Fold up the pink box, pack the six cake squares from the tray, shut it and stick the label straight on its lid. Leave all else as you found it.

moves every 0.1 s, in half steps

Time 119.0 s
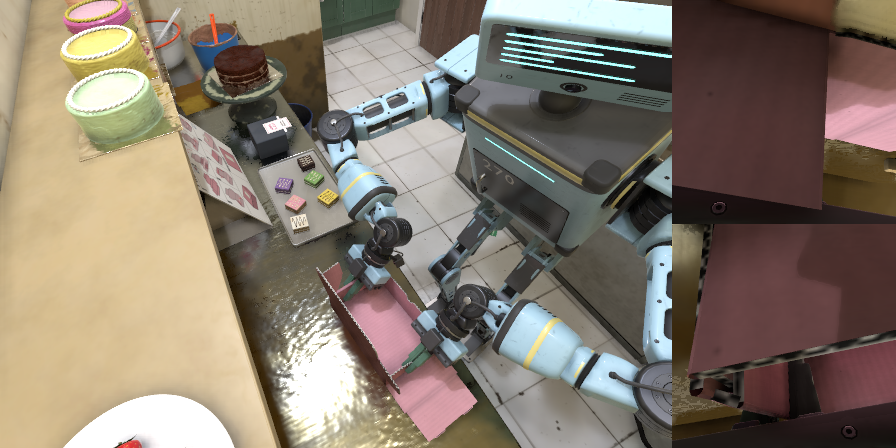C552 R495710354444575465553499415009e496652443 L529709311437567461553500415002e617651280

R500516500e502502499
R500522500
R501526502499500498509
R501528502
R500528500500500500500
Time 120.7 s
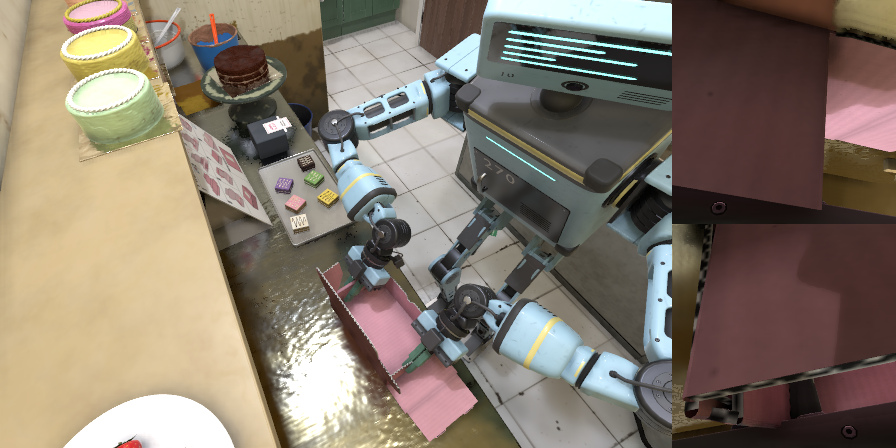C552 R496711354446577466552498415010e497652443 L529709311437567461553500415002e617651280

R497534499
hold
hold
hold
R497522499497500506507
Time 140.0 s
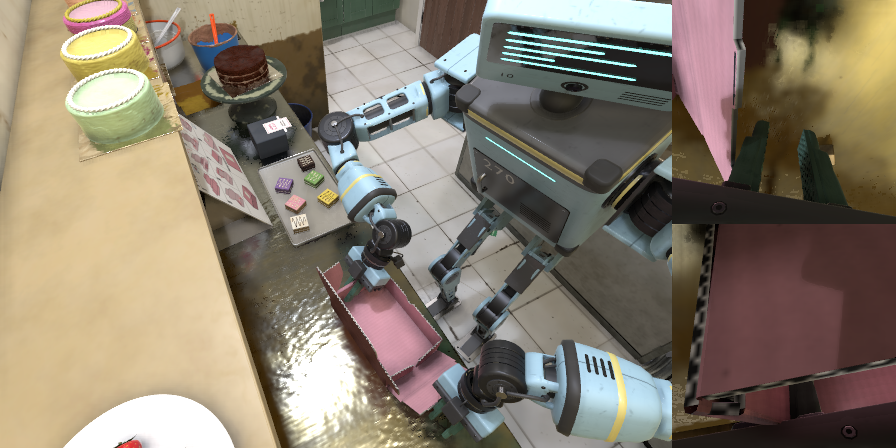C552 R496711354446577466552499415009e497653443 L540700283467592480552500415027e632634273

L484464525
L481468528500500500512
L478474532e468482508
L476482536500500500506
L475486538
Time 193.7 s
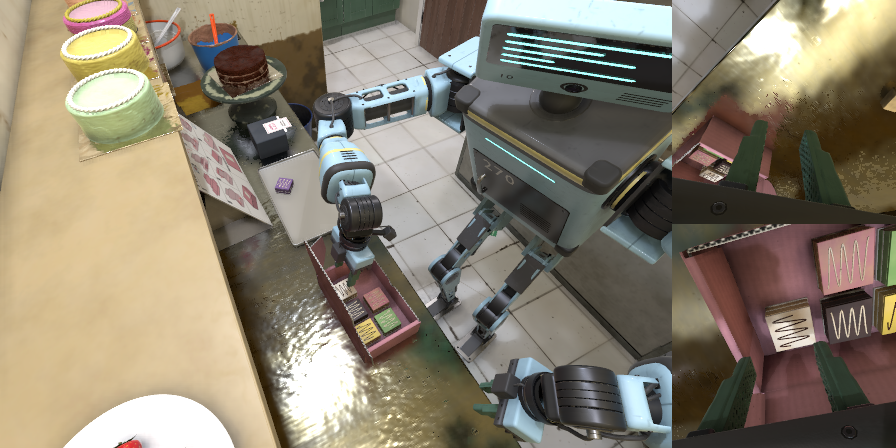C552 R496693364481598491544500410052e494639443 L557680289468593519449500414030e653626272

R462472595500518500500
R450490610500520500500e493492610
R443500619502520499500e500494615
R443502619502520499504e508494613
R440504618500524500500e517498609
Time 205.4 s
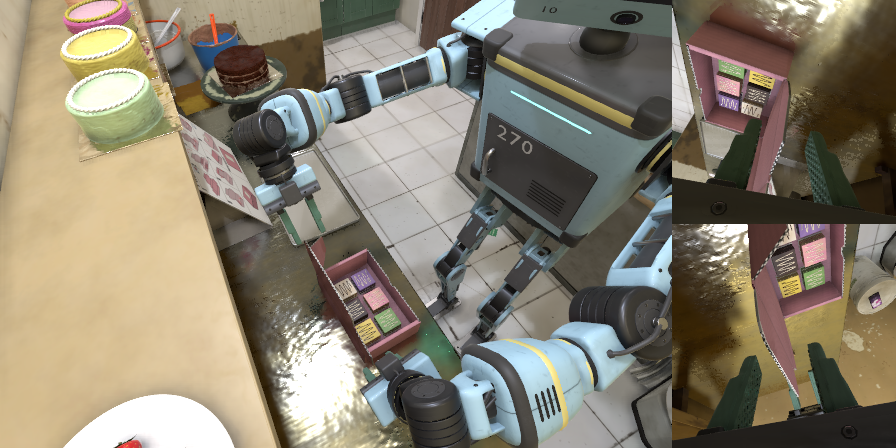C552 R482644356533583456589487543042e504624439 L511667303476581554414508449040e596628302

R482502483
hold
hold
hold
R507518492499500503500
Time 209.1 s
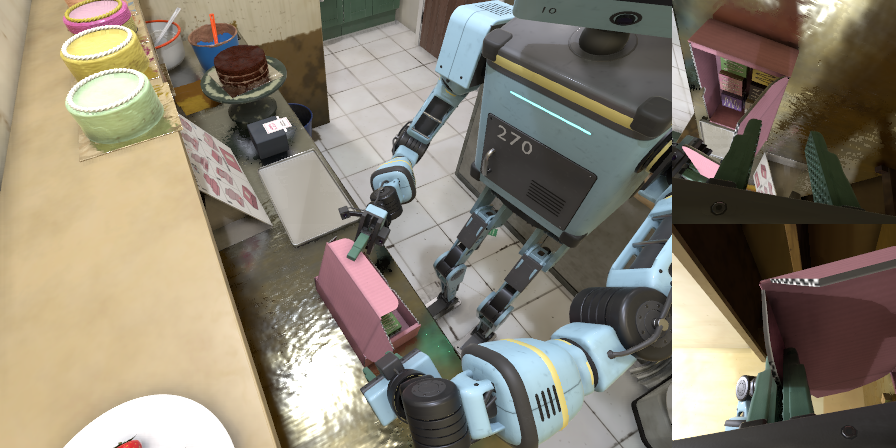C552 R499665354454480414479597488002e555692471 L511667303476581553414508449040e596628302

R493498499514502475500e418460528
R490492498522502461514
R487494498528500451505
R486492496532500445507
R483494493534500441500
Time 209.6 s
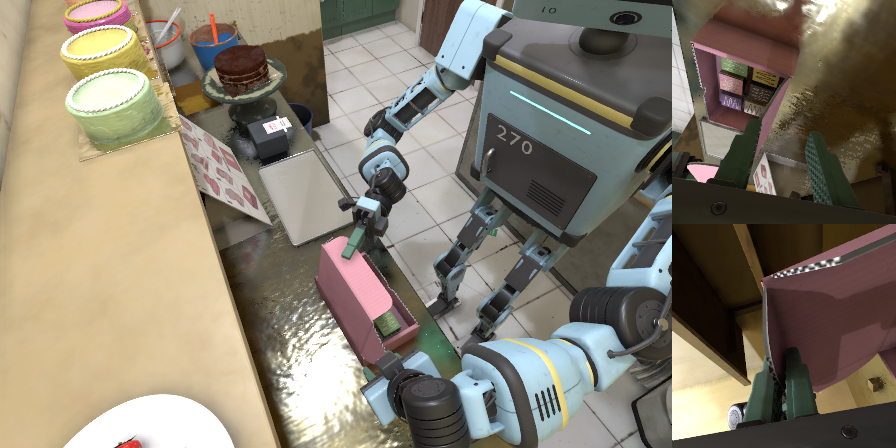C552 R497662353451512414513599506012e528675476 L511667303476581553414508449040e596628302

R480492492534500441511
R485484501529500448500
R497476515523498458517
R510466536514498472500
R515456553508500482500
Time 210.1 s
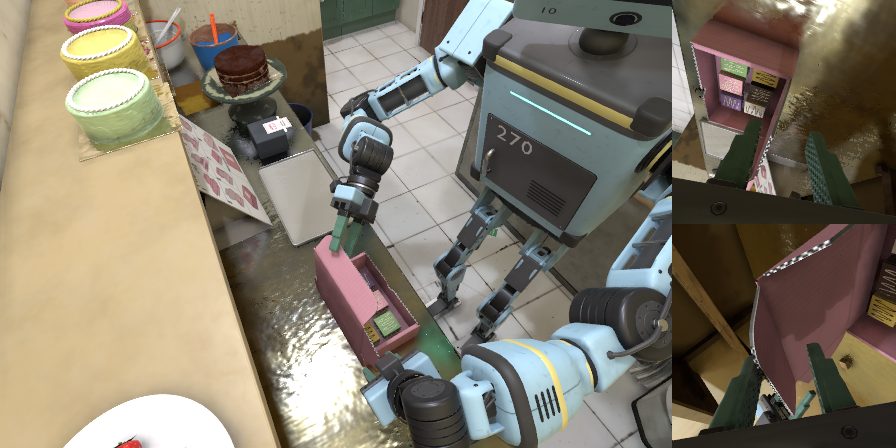C552 R495658355464548420550582527040e513658472 L511667303476581554414508449040e596628302

R497472563509496475500
R470494563511492460500
R449510566508490448500e501478549
R442512570507488442500e505492536
R452516562510496442500
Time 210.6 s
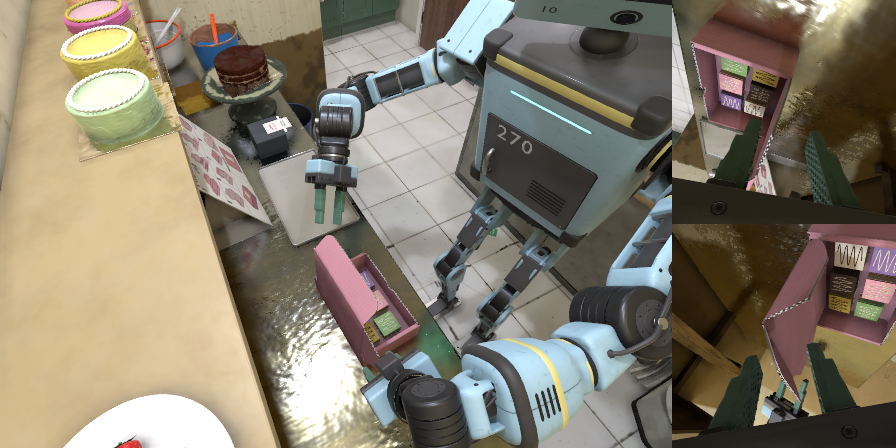C552 R487655374492564423575555537040e511650484 L511667303476581553414508449040e596628302

R463524545514508445500
R472532524519526451500
R479544507528540458500
R486546499529544464500
R489542497525540471500
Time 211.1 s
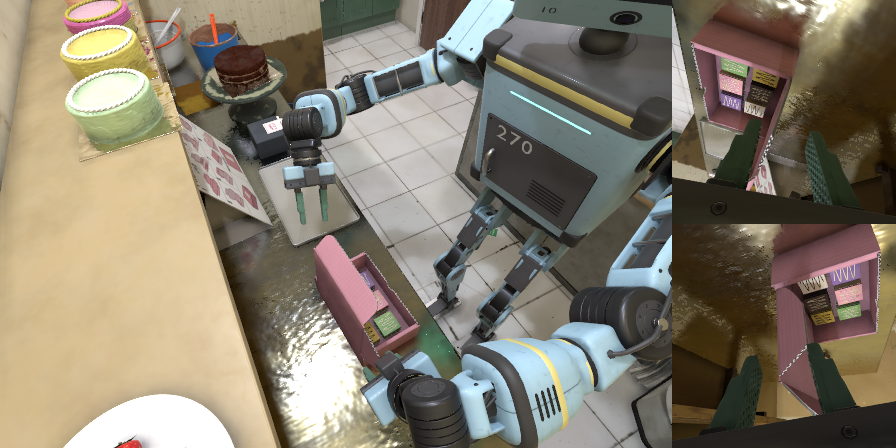C552 R480664380505577436597511521040e509649480 L511667303476581553414508449040e596628302

R495528498517528482500
hold
R500502500502502499500
hold
hold
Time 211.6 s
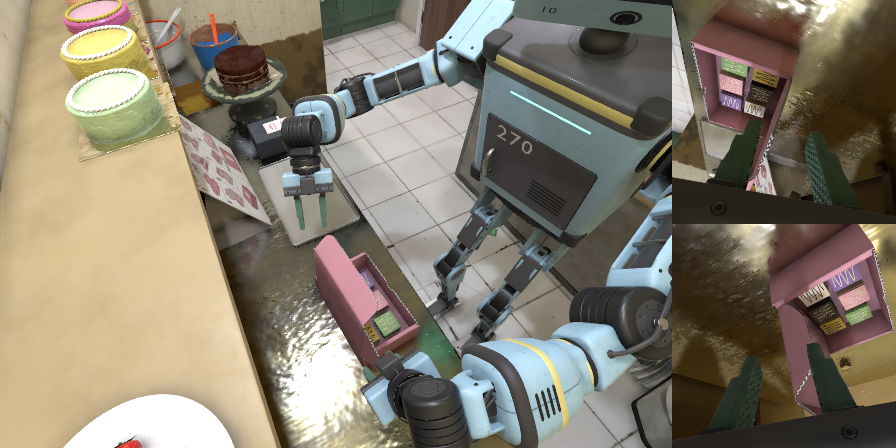C552 R480668380504581442600502509040e509649478 L511667303476581553414508449040e596628302

R502512490498502501500 L498512508497502504500
R501526477498506501500 L494528519496502509500
R503540467498508501500 L494544526494500510500
R502544461497508504500 L492548527495500512500
R503542462497508504500 L492544527495502512500e520530494
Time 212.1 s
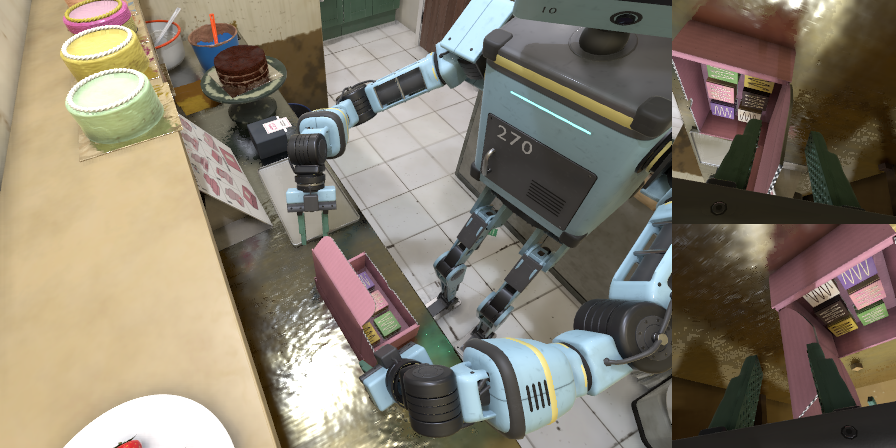C552 R480675373500580440600503504040e510653474 L510675308470581551414500450040e601635300

R501534472498508501460 L493536522496502509460
R500520484498504501500 L496520514
hold
hold
L501500502
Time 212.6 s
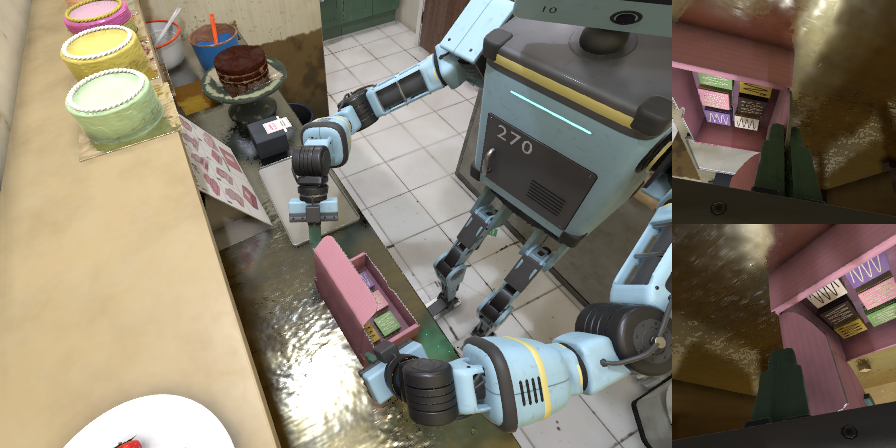C552 R480680369498580440600504501000e511655471 L509680311468581549413496450003e603638300

hold
hold
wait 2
R504500500500514500500 L504500503500482500500
R508500498497532499500 L508500507501456502500
R514500497497544499500 L514502509502440504500
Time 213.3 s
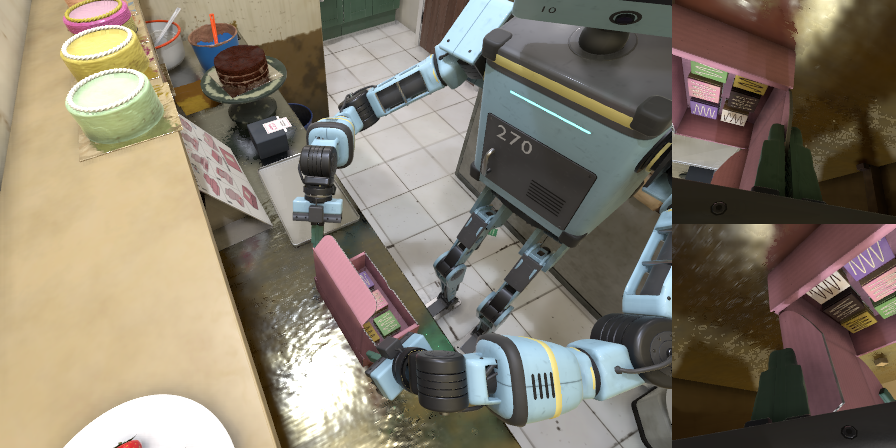C552 R481680369489579440599503485000e512656472 L510680312457580542426495433002e609641296

R514500497497548499500 L514500513501434502500
R513500495499550498500 L509500518503432501500e549538490
R512502493499552498500 L506500520504428503500e532552510
R511500492497554499500 L503502519504426503500e516548517
R513500491497556499500 L503500519503426501500
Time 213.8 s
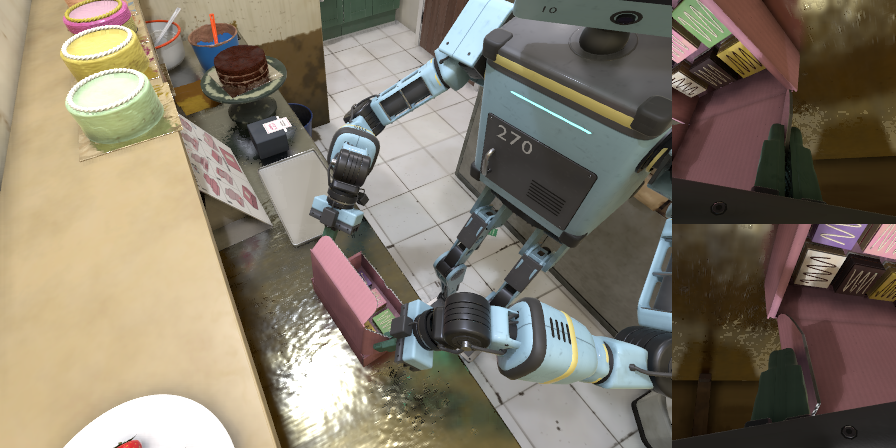C552 R484680368462578450581501441000e515662468 L512681316438578509482497402002e621652294

R512500489499554498500 L500500521503426501500
R510498488499554498500 L496500522503424501500
R508500489498554501500 L493500522504426503500
R509502491496550505500 L494502519501432506500
R512504493491540509500 L500504518498444513500
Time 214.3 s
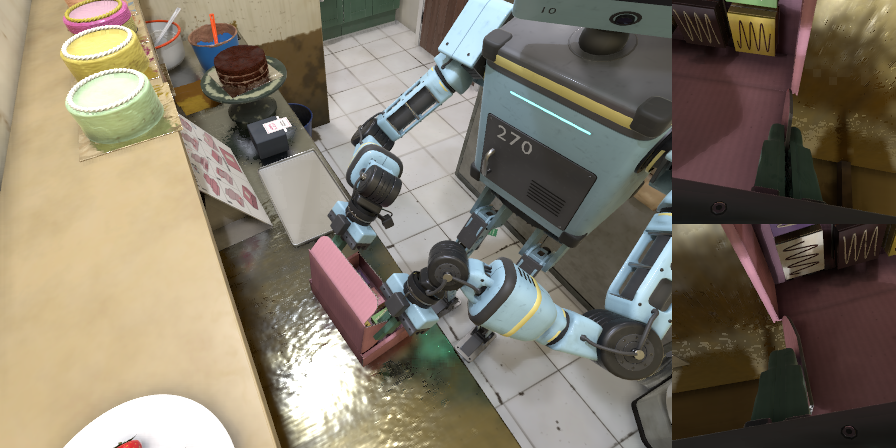C552 R487680366444577470547500412000e520668453 L512681321442577473541500409002e613660304

R522512502485522524500e520522508 L512512518489470526500
R528518510480506538500 L523518517480492538500e548540501
R528524514476500544500 L529524516476500544500e566544496
R527526513474498545500 L526528515477502546500e566546505
R524526510474498545500 L522530516477502546500e562546514
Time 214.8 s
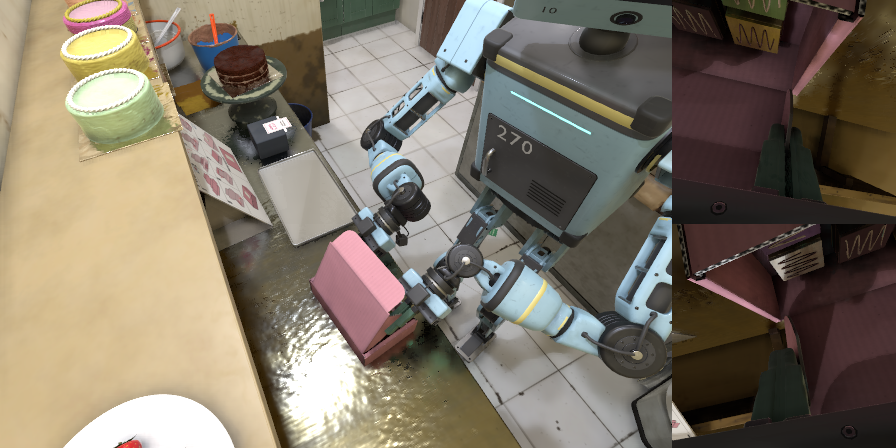C552 R493686368418544463539496408000e527676462 L518686324423543453553504415002e623670307

R521528509476498544500 L519532515478502544500e556542520
R515528508479500541500 L516530514480504540500e546536523
R512522505483500532500 L513526511483504532500e533526519
R508512502492498518500 L508518507492502518500
R503504501
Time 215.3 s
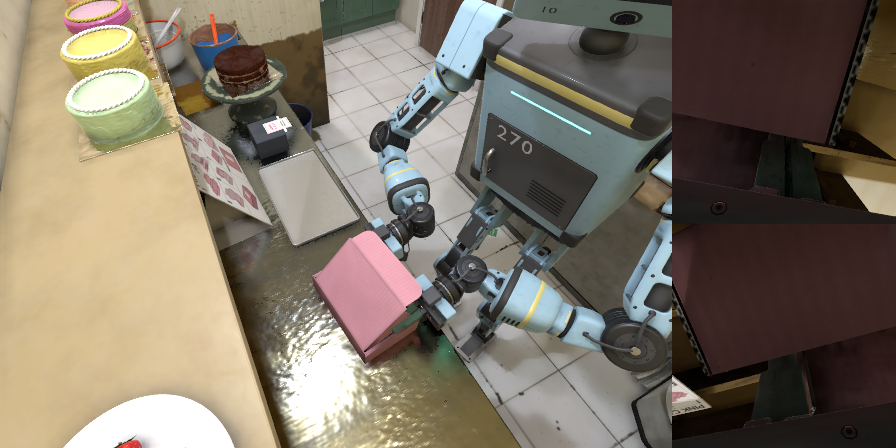C552 R497691370410515458541494409000e534681469 L521691327415514449552506415002e633678312

hold
R497500499
R504498503
R522494516500496500500
R543488529501492502500
R557488540503490501500
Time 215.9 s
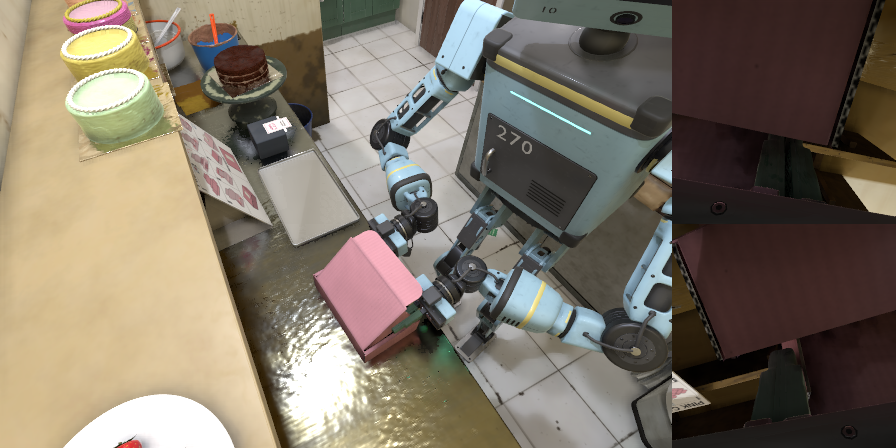C552 R501690373411515456544494410000e535681473 L521691327415514450551506414002e633678312

R552484547507488501500e497488554
R520482555514484501500e475464572
R485476558521480505514e459442581
R468472546528476506507
R464464526536472508507
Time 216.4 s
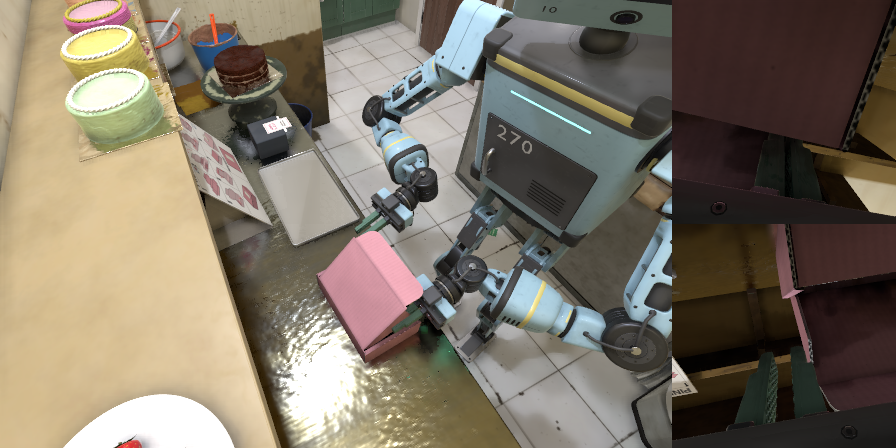C552 R505684386419520444558509419012e529670491 L521691327414514450551506414002e633678312

R467448502546466510500
R473436487554458512521
R479432482558454512500
R485438476558454512507
R504452457558456512500e443422453
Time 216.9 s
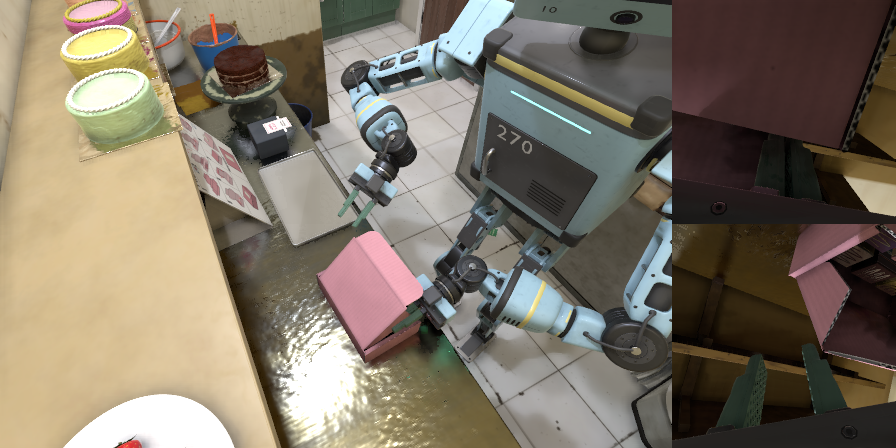C552 R498668384440543433578547460033e513646495 L521691327414514450551506414002e633678312

R523468440558458512504
R542482426556458511500
R553492417552460508504
R557496415550462509500
R552496423546466510503
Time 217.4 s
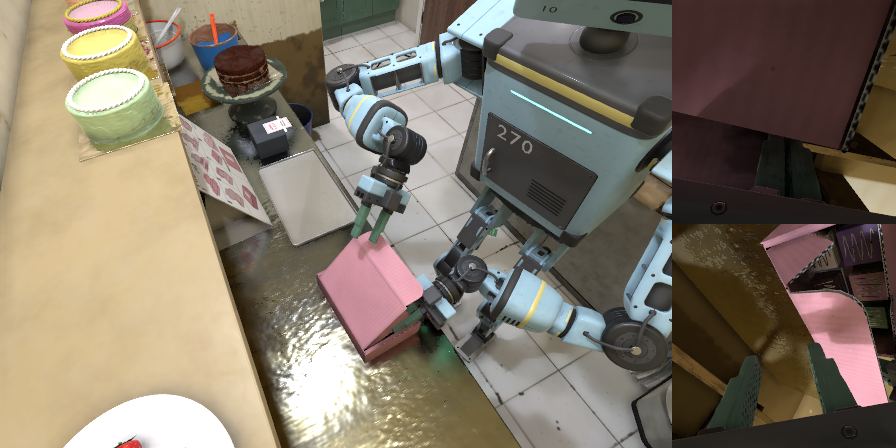C552 R508663366457568441578561512041e502635466 L521691327414513450551506414002e633678312

R541500437539472509500e497462393
R529508457528478506500e502470424
R516520475515488503500
R508530489
R503530496
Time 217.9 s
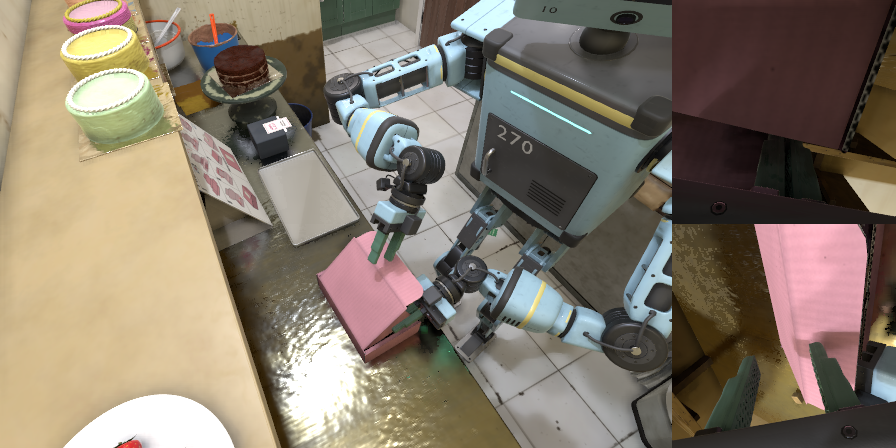C552 R517667354463580453569558543044e503630448 L521691327414513450551506414002e633678312

R502526499 L499502498502500499516
R500516500
L499502498
hold
L504498503
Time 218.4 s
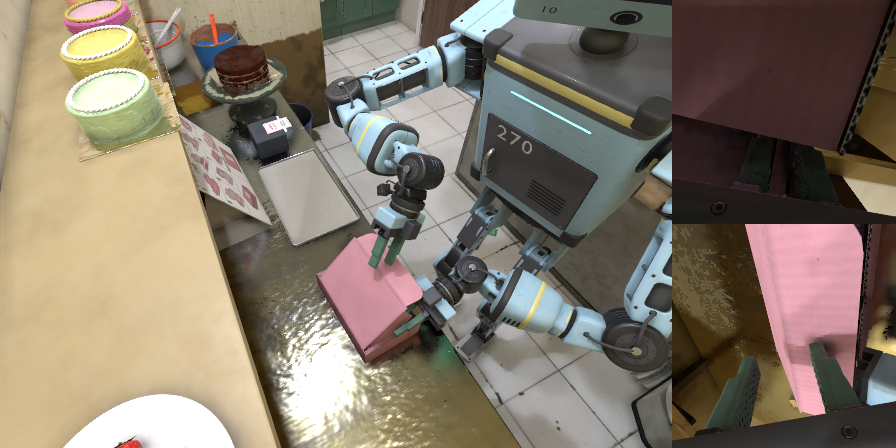C552 R517670354463580453569558543044e503632449 L521692327414514450551507414018e634678312

L521496514499498498500
L540494528499496498500
L553490540499496498500
L560488540498496496500e525512509
L562488535502494495500e525508505
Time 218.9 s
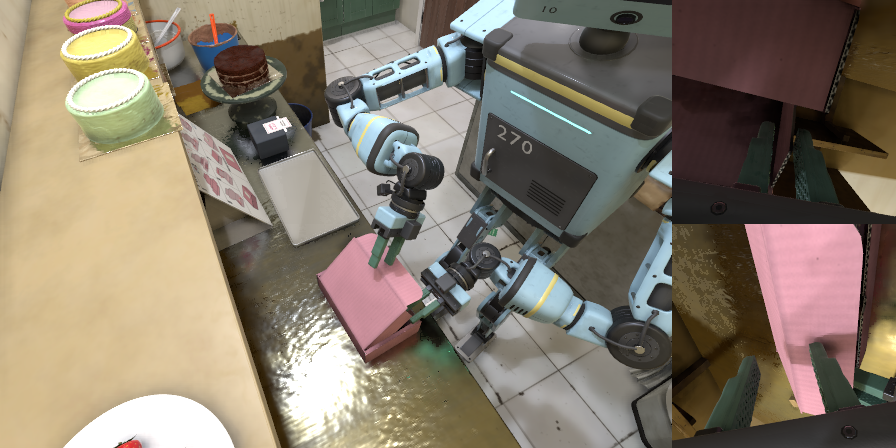C552 R517670354463580453570558543044e503632449 L532690334416516448553505416018e639681314

L558486515505494488500
L548486467514496475500
L530486425519502463505
L500484414514512458500e508436421
L470486423505524459507e487424421
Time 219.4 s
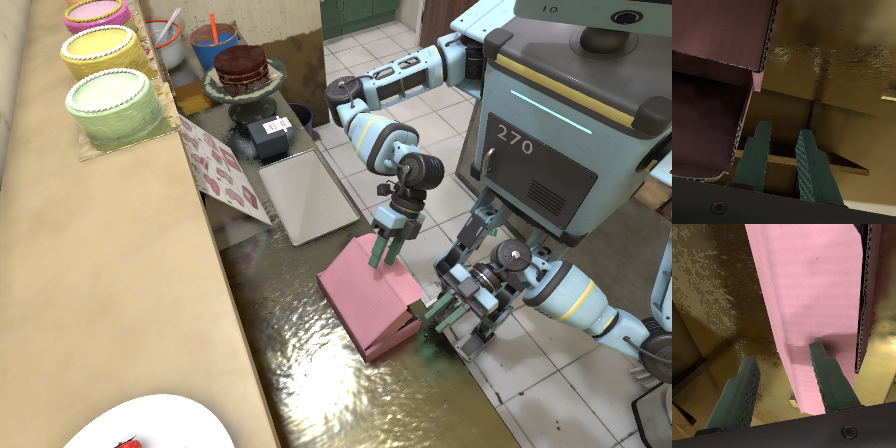C552 R517670354463580453569558543044e503632449 L542686325422541452552500415023e645674303

L448486428499534460500e475416427
L436486430496540459507
L431486430495542457500
L429488438494544460513
L426494458489550467500
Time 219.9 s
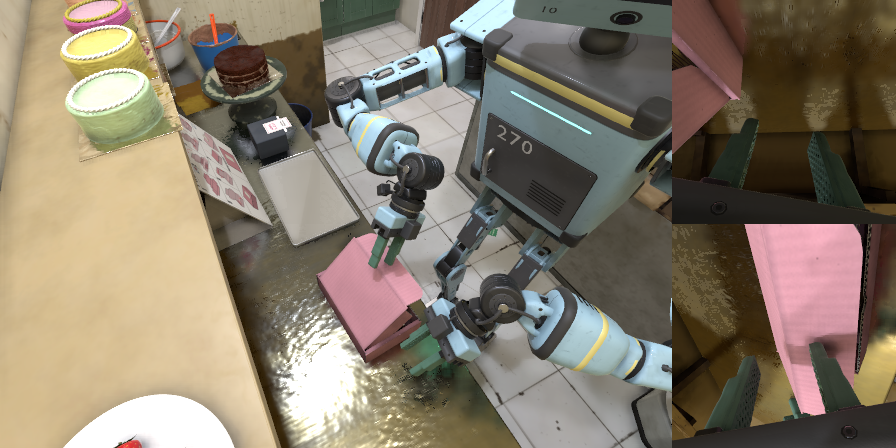C552 R517670354463580453570558543044e503633449 L525683307430568477515482403050e635652289

L423502480485556476515
L419512498480562484500
L416516508477564487516
L417518515476564490500
L422518515479562491516e415464536
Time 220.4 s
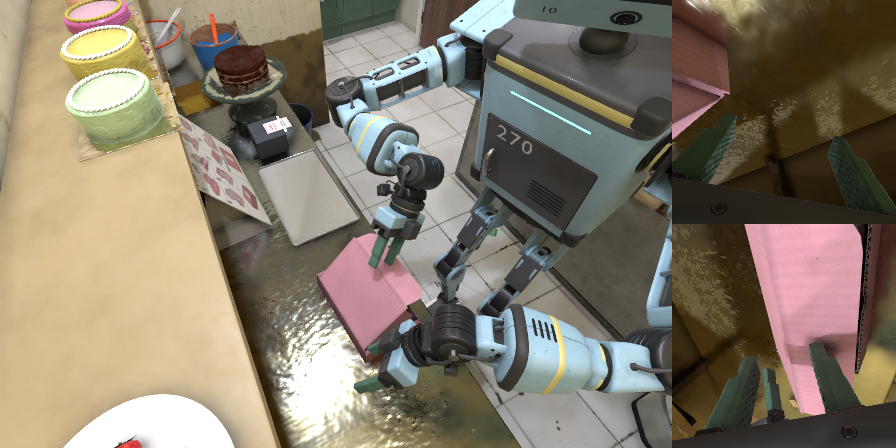C552 R517670354463580453570558543044e503633449 L505684306435576499464467413081e615641292

L428520514479558491500e413464544
L433516511479552491500e413476558
L442520519482546492505e419490568
L450516534488534495500
L459514547492520498500
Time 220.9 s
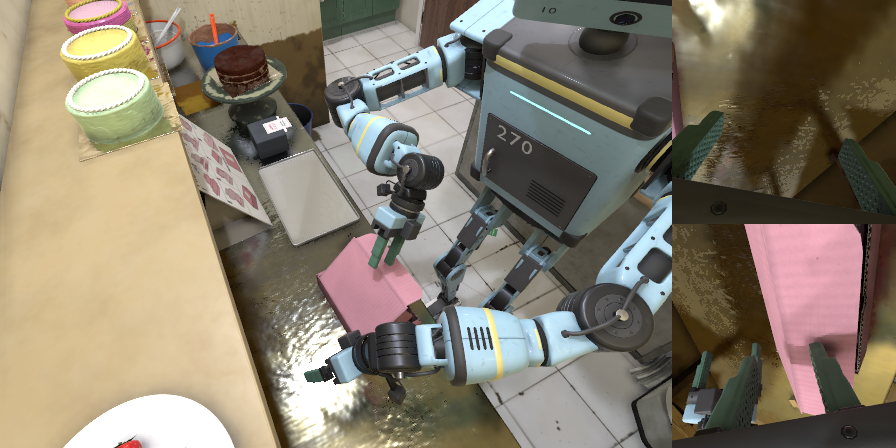C552 R517670354463580453570558543044e503633449 L486689311444582516425459449101e593636307

L468514555
L475512559497502499500
L477512562
L479510559500500500500
L484510547
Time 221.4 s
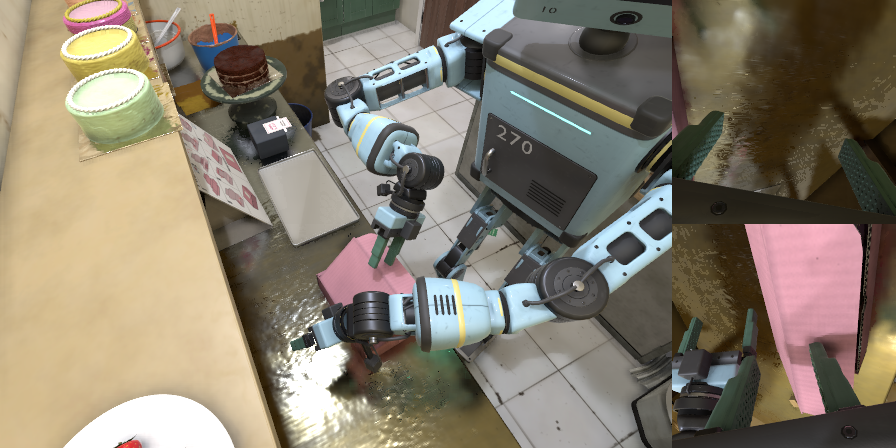C552 R517670354463580453570558543044e503633449 L479692327445582516423458452101e586637319

L489506531
L494502514
hold
hold
L502516508500506500500
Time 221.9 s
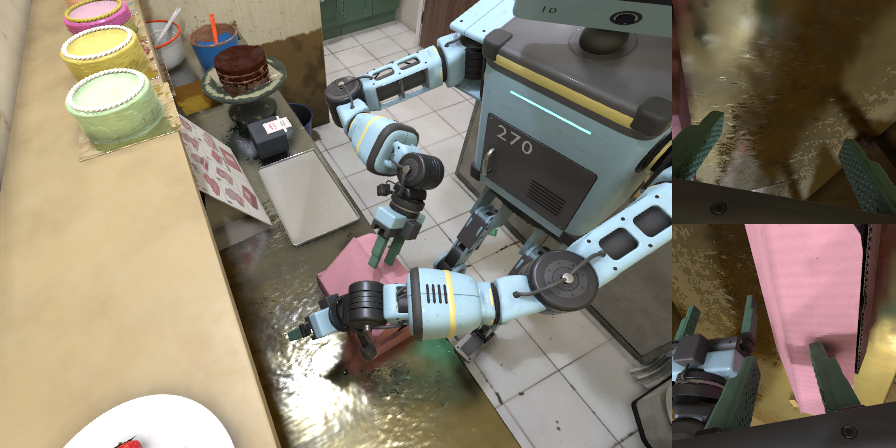C552 R517670354463580453570558543044e503633449 L477692331445582516423458452101e584637321

R500504500 L505528518500512500500
R506510503500506500500 L510524519500510500500
R513516507500512500500 L515508515
R517522507 L514504509
R514526506500504500500
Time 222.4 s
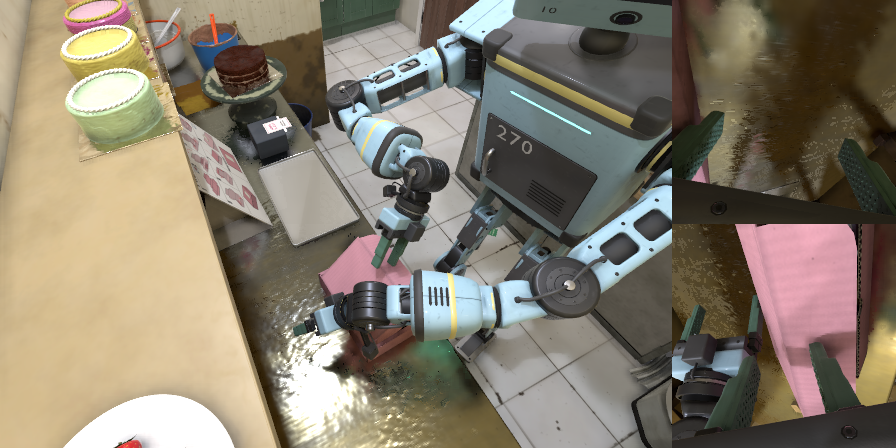C552 R519673355461580455572557539044e504635447 L480696335446582519420458457100e586640320

R510528506
R507530505
R503530501
R497530499500500500500
R491530496
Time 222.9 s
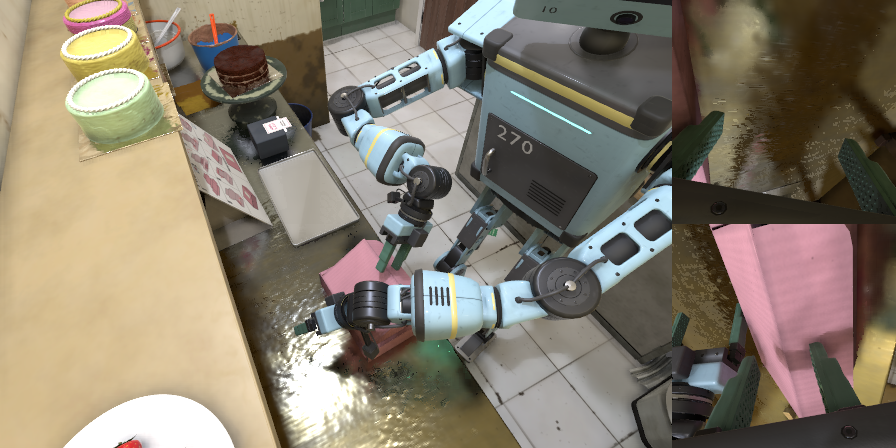C552 R521680356461580455572557539044e505639448 L480696335446582519420458457100e586640320

R487530493
R482528492
R478528489
R475526486
R477524487
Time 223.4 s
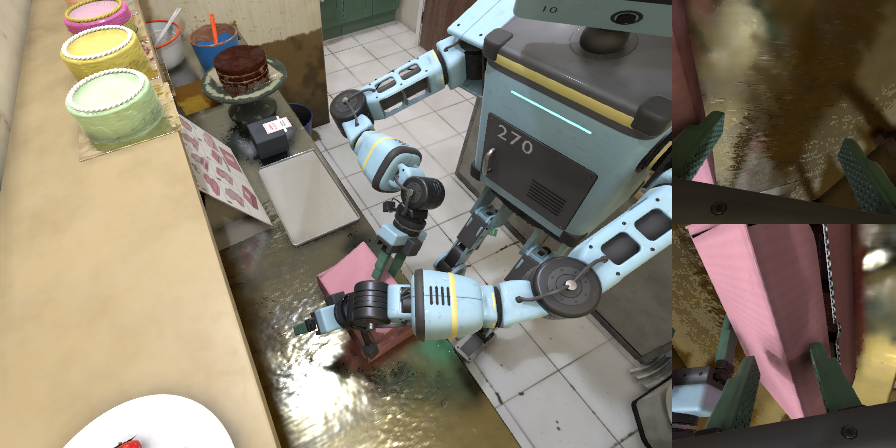C552 R519687354461581456573556539045e506642448 L480696335446582519420458457100e586640320

R487524493
R497526499
R503528501
R504528503e503508501
R501518502
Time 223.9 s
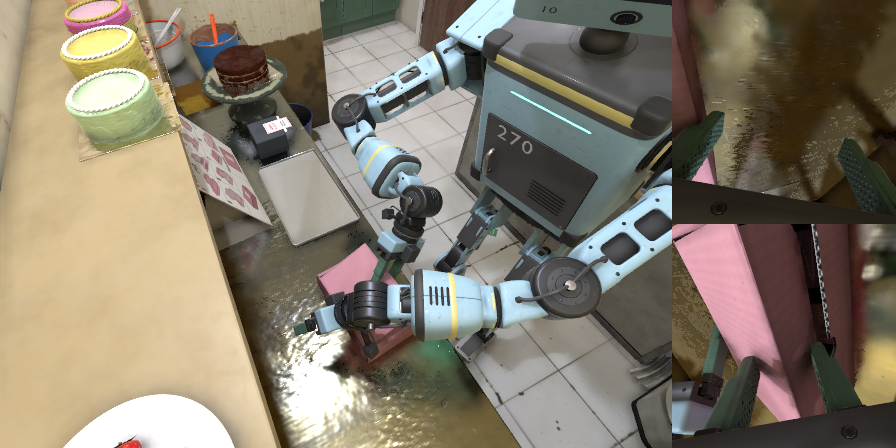C552 R518693354460580455572557539045e507645449 L480696335446582519420458457100e586640320

hold
R497504499
hold
R499502498501500497500
R506500503503498494500
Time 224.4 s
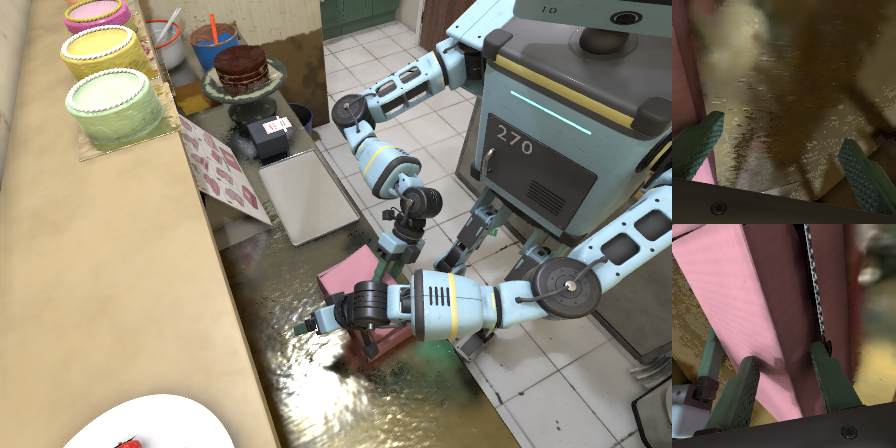C552 R519694355461581455573557539045e507645449 L480696335447582519420458457100e586640320

R516498509509498486509 L500502500
R523502513514498475500 L498484496e502486490
R523508513518498466509 L500464491500496500488e503476480
R521518514518500466500 L511454478502496499500e513474468
R519524510516500471500 L528462467504498495465
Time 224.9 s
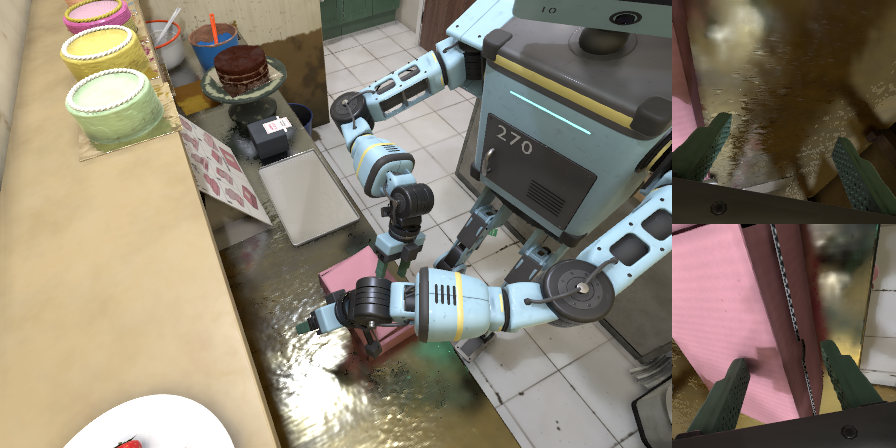C552 R524695358481592465582535546063e506643449 L481690333447583519420459456088e587636316

R515528508513500477500 L542462448506500490500
R509528504510500485500 L557462438507500487467
R504526503505500493500 L564458432509500486500
R503524501503500496503 L570458431509498486478
R501516502 L577464441509490484500
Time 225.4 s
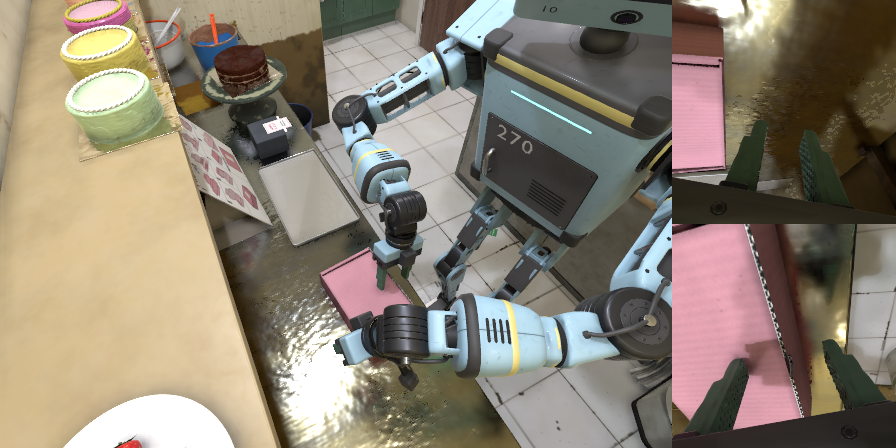C552 R526701359491595471585522548066e508645448 L498678315456587524417471452029e598631301

L587474451513480482497e566480440
L595484465514470479500
R501516502503500496500 L600488476515462476500
L598492484514460479500
L587492485513464482500
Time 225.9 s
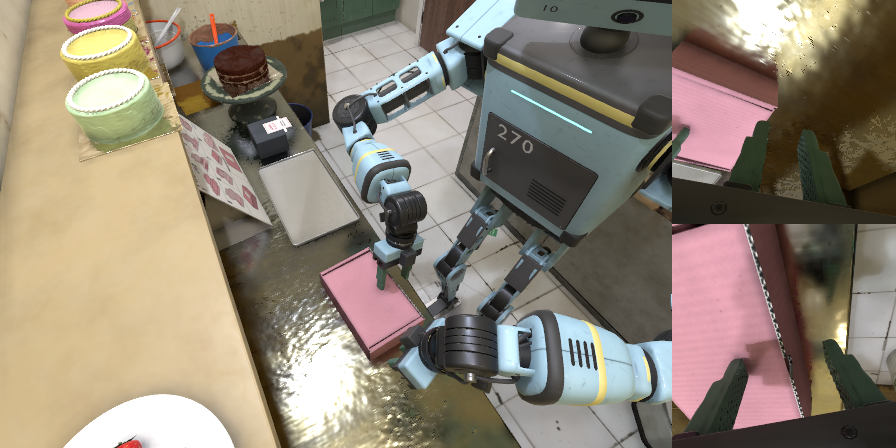C552 R526701359491595471585523547066e508645448 L521674307465591522430490429026e618627287

L567496489509472484500
L544496493508480489497
L521498498
L506500499501498497500
L499502498501500497500
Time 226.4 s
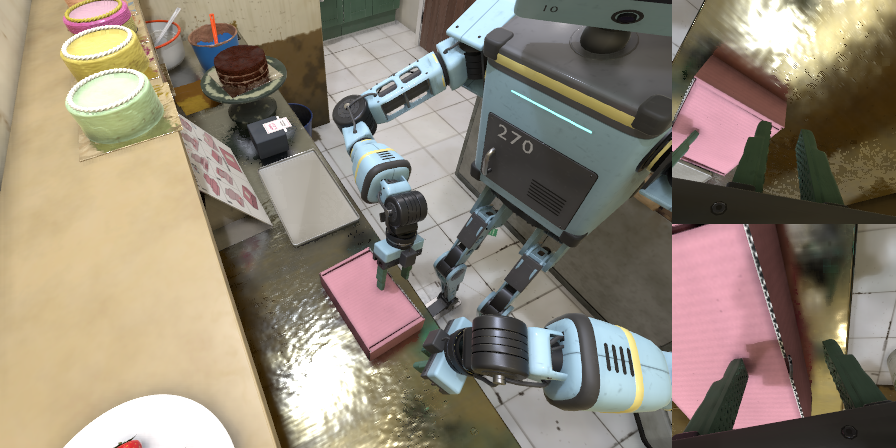C552 R526701359491595471585523547066e508645448 L532673306469593522441500419023e626627283

hold
hold
hold
R500492500
R499466503
R492434511
